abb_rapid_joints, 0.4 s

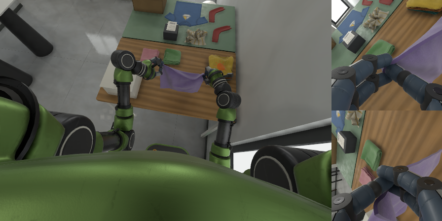R joints -1 -13 130 37 -38 139, 554 -143 279, 70 20 -69, -60 -38 -71, 0, tips 0 0 142, 12 -3 143, -12 5 147. L joints 1 4 129 43 -112 31, 553 108 314, 78 -36 -51, -62 -53 -57, 0, tips 0 7 145, 12 -2 147, -12 2 146. Torso joints 672. Base. Camera 88 8 871, 35 5 -93, 15 -99 0
T_ROB_R: MoveAbsJ [-1.5,-13.0,130.3,37.2,-37.8,138.8], vmax, fine, tool0;
T_ROB_R: g_MoveTo 0.0;
T_ROB_R: Set_thumb [0.0,0.1,142.3];
T_ROB_R: Set_index [11.5,-2.7,143.5];
T_ROB_R: Set_middle [-11.5,5.4,147.3];
T_ROB_L: MoveAbsJ [1.1,4.2,128.8,42.6,-112.3,30.8], vmax, fine, tool0;
T_ROB_L: g_MoveTo 0.0;
T_ROB_L: Set_thumb [0.0,6.6,144.6];
T_ROB_L: Set_index [11.5,-2.1,146.6];
T_ROB_L: Set_middle [-11.5,1.5,145.7];
Set_torso [671.8];
Set_base [0.0,0.0,0.0];

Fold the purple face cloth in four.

T_ROB_R: Set_thumb [0.0,24.3,124.8];
T_ROB_R: Set_index [11.5,-19.8,132.8];
T_ROB_R: Set_middle [-11.5,-21.0,131.9];
T_ROB_L: MoveAbsJ [1.1,4.1,128.8,42.6,-112.3,30.7], vmax, fine, tool0;
T_ROB_L: g_MoveTo 0.5;
T_ROB_L: Set_thumb [0.0,-23.1,124.8];
T_ROB_L: Set_index [11.5,23.1,131.9];
T_ROB_L: Set_middle [-11.5,24.2,130.9];
Set_base [-0.1,0.0,0.0];
